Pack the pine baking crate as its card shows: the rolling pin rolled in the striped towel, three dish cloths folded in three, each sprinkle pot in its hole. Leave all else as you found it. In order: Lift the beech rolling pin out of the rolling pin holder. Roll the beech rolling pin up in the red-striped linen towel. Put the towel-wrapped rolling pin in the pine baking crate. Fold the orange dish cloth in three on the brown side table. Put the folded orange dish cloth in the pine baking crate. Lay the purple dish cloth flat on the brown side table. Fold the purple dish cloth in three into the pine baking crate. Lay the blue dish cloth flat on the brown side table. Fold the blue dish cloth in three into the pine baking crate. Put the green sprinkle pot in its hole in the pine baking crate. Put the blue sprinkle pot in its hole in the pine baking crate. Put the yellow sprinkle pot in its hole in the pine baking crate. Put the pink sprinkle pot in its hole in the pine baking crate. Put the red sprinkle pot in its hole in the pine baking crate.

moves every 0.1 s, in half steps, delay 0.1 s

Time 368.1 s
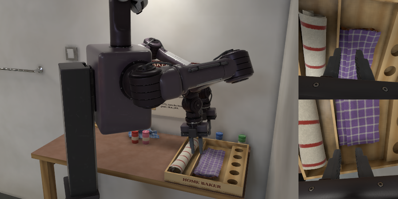C516 R551644528513599495593486465024e566541472 L570644578513599495592486465024e501542611

R520512496501500504500 L516510485502500506500
R528518495503500507500 L524516480503500507500
R532522494504502509500 L527522476503500507500
R532528494503502507500 L528528478503500507500
R526530496503500507500 L520532481503500507500
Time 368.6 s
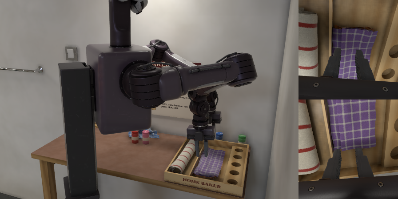C516 R557648528508600497593491464024e568544467 L575648574508600497593491464024e510544605

R521532498504500509500 L516532485503500507500
R516536498503500507500 L512534487503500507500
R513540499 L510538487
R508538499503500503500 L507538491503500501500
R504534499e498516505 L502534495503500503500
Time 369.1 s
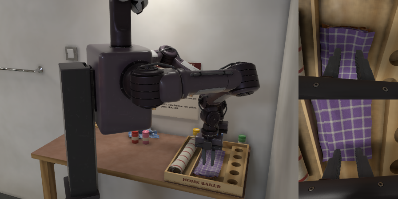C516 R564658527501600499593498464024e569550465 L580658570501600499593498464024e519551595

R504524499501500502500e496510506 L500524496
R500514500 L499514496
hold
hold
hold
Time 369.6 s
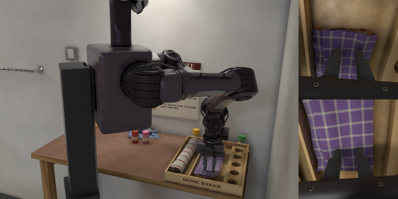C516 R565665527499600500593501464024e569554466 L581665569500600500593500464024e522555592

hold
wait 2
R499500496 L497500499
hold
L497500499
L499500498
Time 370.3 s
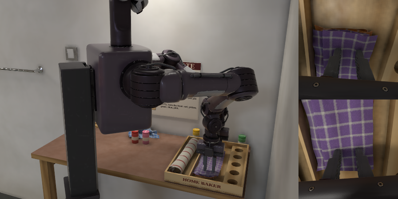C516 R565665527500600500593500464024e569554466 L581665569500600500593500464024e521555592

L499502498
R499500498
L497500497
hold
R497498499
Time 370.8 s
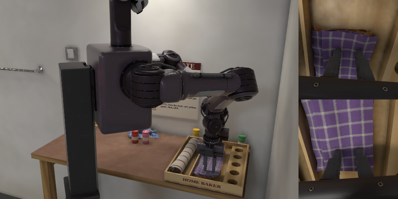C516 R565665527500600500593500464024e569554466 L581665569500600500593500464024e522555592

hold
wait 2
R496500500 L496500500
R494500500 L492500501
R492500501 L490500502
R491500499 L492500501
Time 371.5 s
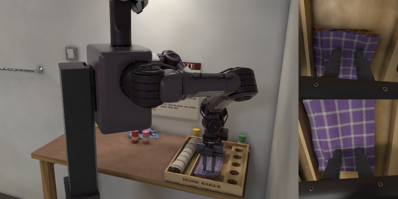C516 R564665528500600500593500464024e569554466 L580666569500600500593500464024e521556592

R491498499 L492500501
R494498500 L491500499
R494500500 L491500499
R491502499 L494500500
R493500499 L496500500
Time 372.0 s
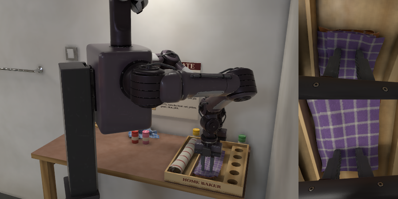C516 R562665528500600500593500464024e569554467 L578666570500600500593500464024e520556594

R497498499 L496502500
hold
hold
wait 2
R497502499
R497504499
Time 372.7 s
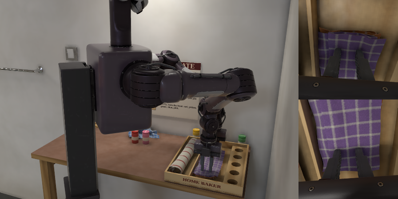C516 R562665528500600500593500464024e569555467 L578667570500600500593500464024e520556594

R499506496
R499504496
R499502498
hold
hold
hold
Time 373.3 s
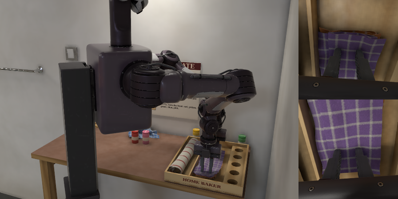C516 R562667528500600500593500464024e568556467 L578667570500600500593500464024e520556594

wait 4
R497500499
L499500496
L499502496
R499500498 L497504499
R499502498 L497504499
L497504499
hold
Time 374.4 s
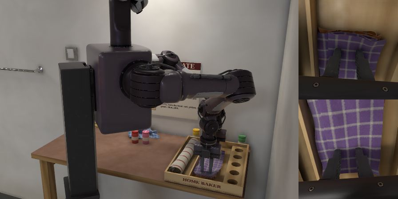C516 R562667529500600500593500464024e568556468 L578667570500600500593500464024e520556594

R499502498
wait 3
R496500500 L496502500
R494500500 L494502500
R492502501 L492502501
R491502499 L488502503
R489500500 L487502501
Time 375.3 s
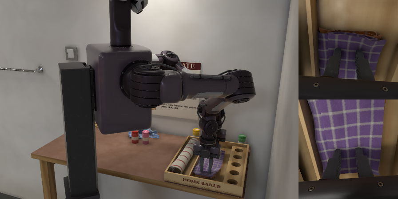C516 R561667529500600500593500464024e568556468 L578667570500600500593500464024e520556594

R489500500 L489502500
R492502501 L490502502
R492502501 L490502502
hold
hold
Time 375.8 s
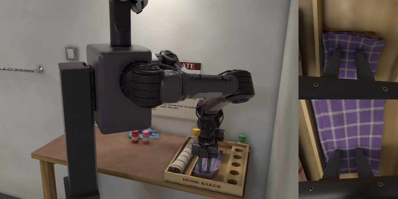C516 R560667529500600500593500464024e568556469 L576667571500600500593500464024e519556596

L496504500
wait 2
R497498499 L496500500
R497492499 L496494500
R497484499 L496484500
R499474498 L497474499
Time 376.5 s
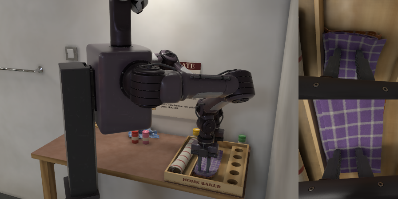C516 R559666530500600500593500464024e568556469 L575667571500600500593500464024e518556596

R499466496 L497466499
R497464497 L495464498
R495464498 L495462498
R496462500 L496462500
R494466500 L496466500
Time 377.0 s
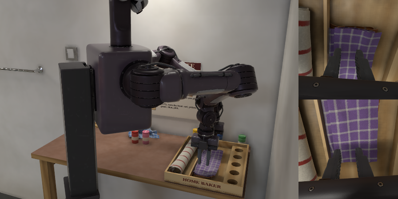C516 R559657530500600500593500464024e569551466 L575657571500600500593500464024e517551599

R494472500 L493472499
R495482498 L494480500
R497488499 L496488500
R497494499 L497494499
hold
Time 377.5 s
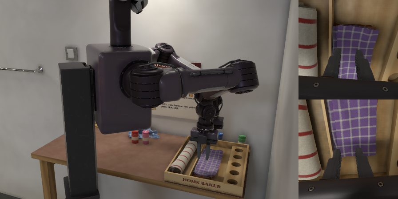C516 R558651530500600500593500464024e569548465 L574652572500600500593500464024e515547600

hold
hold
R499490496500500500506e500492500 L495490498500500500512
R499480496e501482497 L492480497
R501464497 L485464495
R503452497 L477452496
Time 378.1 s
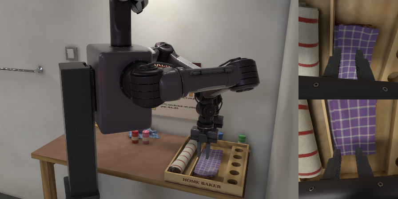C516 R558649530499600500593500464024e569546465 L573650572500600500593500464027e514546601

R504450494 L469450497500494500500
R508454493500502500500 L465452499500488500500
R511458489500504500500 L460456501501482502500
R513462484500504500500 L454460503501474502500e471482518
R513466480500504500500e502476478 L449464503500472500500e463484521
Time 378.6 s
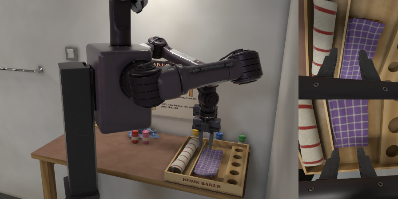C516 R560637529500600500593500463030e570539461 L565637572500600500596500473036e506540607

R514468475500504500500e498466479 L443468503500472500500e458482523
R514474471500504500500e497464475 L439472505498472501500e458476519
R517478467500506500500e500474472 L437476508499472503500e456484520
R517484467e501486471 L440484507501474502500e455496522
R516492470500504500500 L447490506501478502500
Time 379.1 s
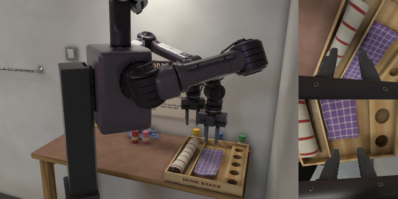C516 R564629522500600500591500459030e570531454 L549629575500600500600500500036e493535615

R513496478 L461494505500486500500
R509496486 L477498503500492500500
L487500501
hold
hold
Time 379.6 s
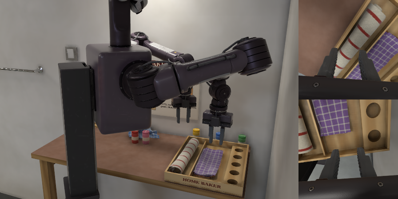C516 R568628517500600500590500457030e570530449 L540628576500600500599500512036e485535618

hold
B499501502
B497504510
B493508521
B490512532
B486516543
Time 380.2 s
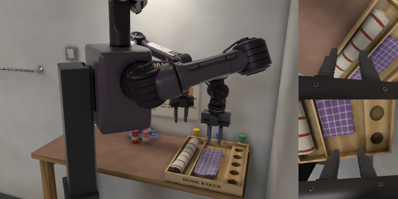C516 R565628521499600500592501460030e569530453 L536628579499600500599501515036e479535620

B483519552
B480521559
B478523565
B477525571
B476527574
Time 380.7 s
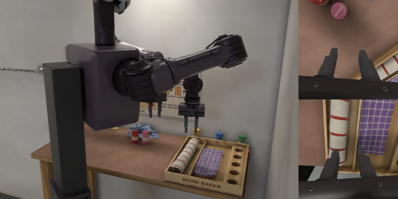C516 R543628549500600500598500480030e561530482 L502628599500600500593500536036e438535627

R499500496 B474527576
B474527576
B475527575
B476525571
B478523567
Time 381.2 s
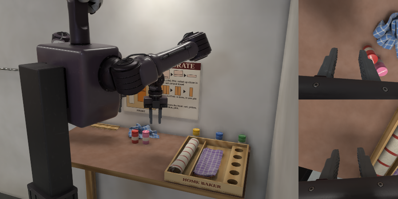C516 R503628577500600500600500509030e540530520 L449628615500600500579500561036e380535622

B480522561
B483519553
B486516544
B489513535
B492509524
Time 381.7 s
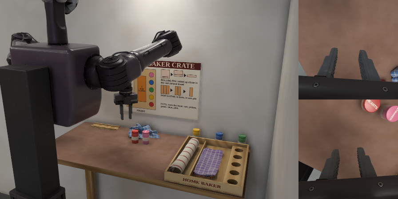C516 R468628591500600500595500531030e518530542 L408628615500600500563500577036e339535607

B496505513
hold
hold
hold
hold
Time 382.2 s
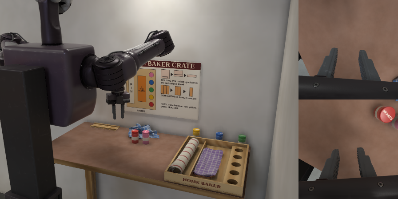C516 R461628592500600500593500536030e512530547 L400628614500600500560500580036e331535603

R496496495502500499500
L497498497500498500500
hold
R502500499 L503498497
hold
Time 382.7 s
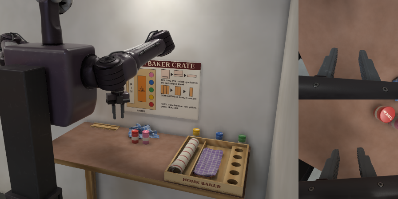C516 R461627592500600500593500535030e512530547 L399628614500600500559500581036e331535603

hold
R506498500500502500500
R513498506502504499500
R524500516503506501500
R536502524503510501500
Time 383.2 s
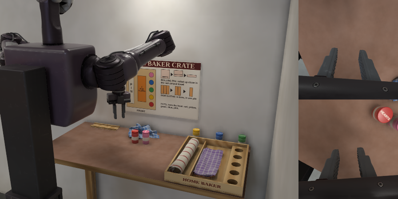C516 R462628593500600501594500534030e513530546 L399628614500600499559501581036e331535603

R544504530504512500500
R548506533504514500500
R548508533505514502500
R548510533505514502500
R547512531504516500500e501508502
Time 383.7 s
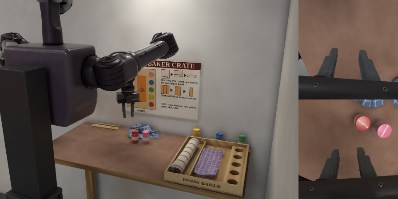C516 R474629602499600504597500523030e516532544 L400628614500600499559501581036e331535603

R547514531504516500500
R545514532504514500500
R547516531504514500500
R547518531504514500500
R548520528506512500500
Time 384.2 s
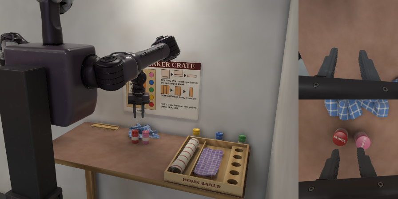C516 R487634612499600508600500509030e517536544 L399628614500600500559501581036e331535603

R548524528506512500500
R548528528504512500500
R545532525504512500500
R540534525504512500500
R530538522504512499500e483524517
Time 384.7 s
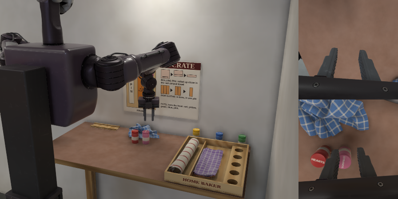C516 R500641620500599512600500497030e517542545 L400628614500600500559501581036e331535603

R521542520504508499500
R514546518502504499500
R510550515
R509556512
R506556509
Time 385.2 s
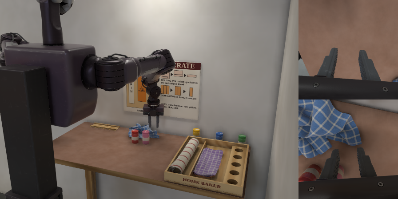C516 R507654626501599513600500490030e512551550 L399628614500600500559501581036e331536603

R503550507
R504542505
R503530501
R499516498
R501506497
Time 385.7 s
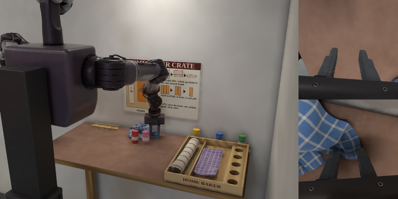C516 R508668629501599513600500490030e506561553 L400628614500600500559501581036e331536603

hold
hold
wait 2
R499498496
R497498499
R497500499
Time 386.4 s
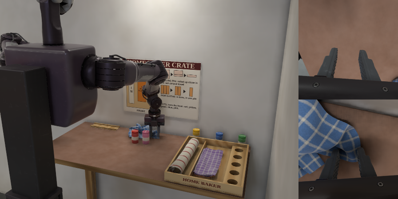C516 R508669629502599514600500490030e506562554 L400628614500600499559501581036e331536603

R497500499
R498500501
hold
hold
hold
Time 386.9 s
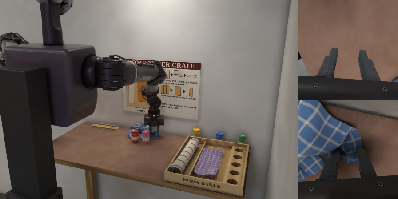C516 R507669630502599514600500490030e504563554 L400628614500600499559501581036e331536603

hold
hold
R500498494
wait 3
R501500497
R501502497
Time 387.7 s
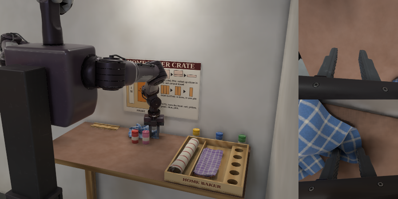C516 R507669630502599514600500490030e505562554 L400628614500600500559501581036e331536603

R499504496
R499506496
hold
hold
hold
hold
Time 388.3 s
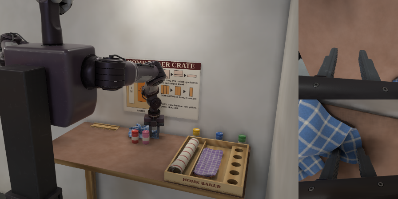C516 R507669630502599514599500490030e504563555 L399628614500600500559500581036e331536603

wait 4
R499504496500500500495
hold
hold
hold
R500504496502500499495
hold
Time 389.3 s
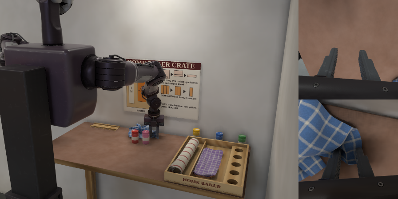C516 R507669630502599514600500490021e504563555 L399628614500600500559501581036e331536603

R500506496500500500495
hold
R500506496500500500495
hold
R500504494500500500497
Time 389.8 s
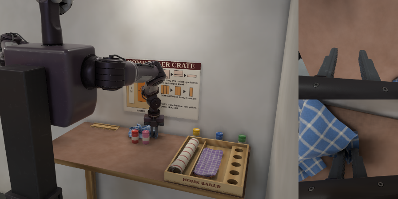C516 R507669630502599514599500490011e504563555 L399628614500600500559500581036e331536603

hold
R502506495500500500497
hold
hold
hold
R500506494500500500497
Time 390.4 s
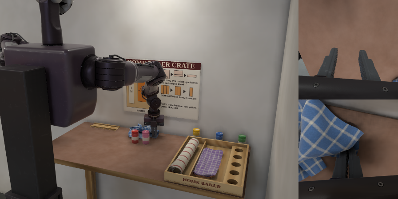C516 R507669630502599514600500490003e504563555 L399628614500600500559500581036e331536603

hold
hold
R502504495500500500504
hold
R500506494
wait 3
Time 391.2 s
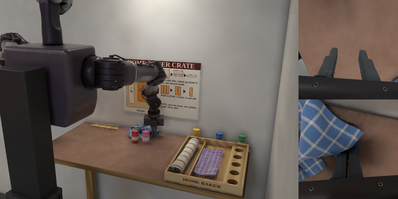C516 R507669630502599514600500490002e504563554 L399628614500600500559500581036e331536603

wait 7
R500500494
R500492494
R500478494
R499462492
R496452491
R496448491498500501500
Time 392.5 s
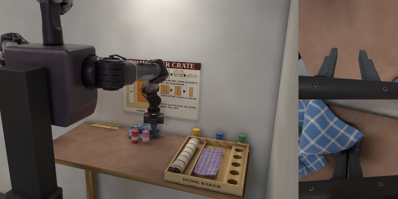C516 R507665630502599514599500490002e507560553 L400628614500600499559501581036e331536603

R494446491
R495448493
R493450494501498502500e507470497
R493448494e505468496
R491448495502496499500e503470497
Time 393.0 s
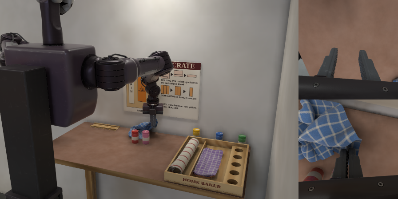C516 R505651629501599514600500491002e512550551 L400628614500600499559501581036e331536603

R488448498502494499500
R488448498
R487450499503496501500
R486450497502496499500
R488448496502496499500
